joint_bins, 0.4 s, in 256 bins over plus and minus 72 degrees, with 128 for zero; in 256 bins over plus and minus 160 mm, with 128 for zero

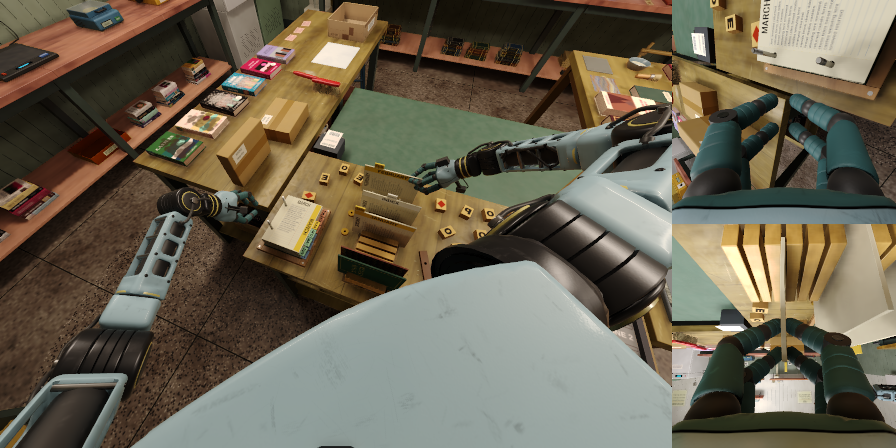R joints -5 95 -45 81 0 39 -26, 403 -509 166, 55 44 -71, -62 78 0, 0, tips 18 -7 129, 19 6 130, -19 8 130, -19 -6 130. L joints 41 10 -43 62 -125 59 160, 596 1 148, 27 -54 -80, -63 53 -57, 11, tips 19 13 131, 19 -14 131, -19 -14 131, -19 14 131. Torso joints 916. Base. Head -30 60. Camera 111 -37 739, 43 -25 -87, -50 -87 0

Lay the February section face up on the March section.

138 125 129 137 148 131 131 0 128 128 128 128 128 128 128 128 128 128 128 128 128 128 128 128 128 128 128 26 128 128 128 128 128 128 128 128 128 128 128 128 128 128 128 128 128 128
